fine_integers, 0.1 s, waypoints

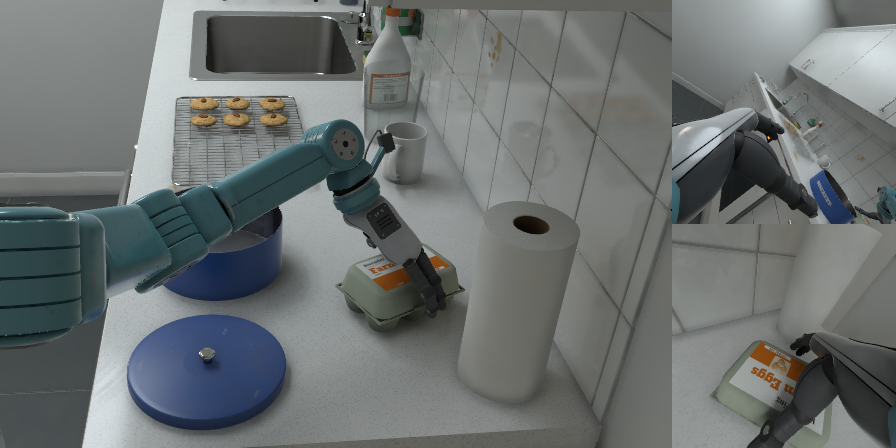R 452 -646 963, 29 -25 -92, -88 -46 -15, 96, tips 15 -29 113, 21 122 113, 4 123 115. L 537 113 1046, -2 -100 3, -100 2 3, 96, tips 15 12 123, 21 -106 124, 4 -106 125. Camera -446 -396 1612, 84 -14 -52, -13 -99 5
45232,-64613,96272,25611,-15990,5985,9600,1482,-2897,11279,2112,12231,11339,393,12289,11478,53747,11320,104641,11868,-11684,11844,9600,1515,1193,12311,2121,-10561,12426,406,-10614,12531

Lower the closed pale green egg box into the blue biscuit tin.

45205,-64633,95572,25579,-15972,5818,9600,1497,-2886,11286,2107,12248,11329,394,12319,11452,53785,11301,104638,11866,-11684,11846,9600,1513,1192,12311,2123,-10561,12426,406,-10614,12531
